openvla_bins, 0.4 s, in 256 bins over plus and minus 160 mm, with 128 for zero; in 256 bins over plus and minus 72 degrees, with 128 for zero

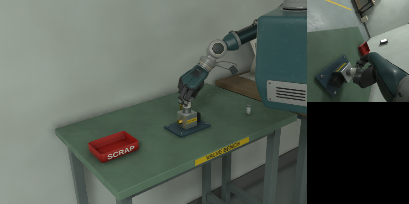R 133 -2 1311, -23 78 58, -66 32 -69, 25, tips 15 28 123, 23 67 125, 6 68 125, -10 40 64, -21 39 57. Base. Camera 604, -6 -93 -37

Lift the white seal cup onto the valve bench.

127 111 121 128 128 128 23 128 129 128 128 127 128 128 126 128 128 128 125 128 128 126 128 128 128
